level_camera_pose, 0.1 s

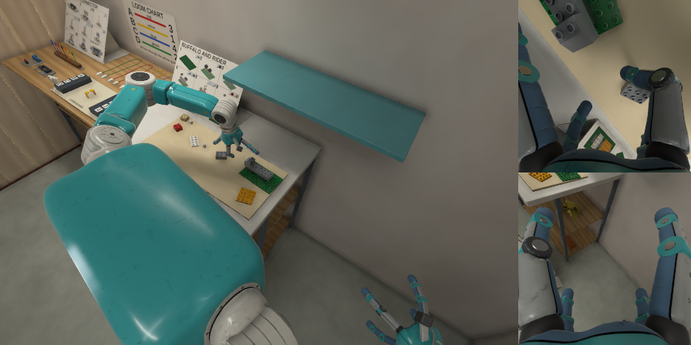R 332 598 140, -6 50 87, 89 42 -18, 126, tips 0 -73 123, 72 0 123, 0 72 123, -72 0 123. L -46 729 732, 16 97 17, -33 21 -92, 51, tips 0 32 123, 95 0 110, 0 -32 123, -91 0 113. Base. Camera 827, 5 76 64, 100 -7 0
R583649285494550587589542482126t500500500i500500500m500500500r500500500 L488682433516597517467521408051t500500500i500500500m500500500r500500500 B500500500

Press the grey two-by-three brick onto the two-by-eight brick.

R583650285 L481683437508599514484515402051i502500498r498500498
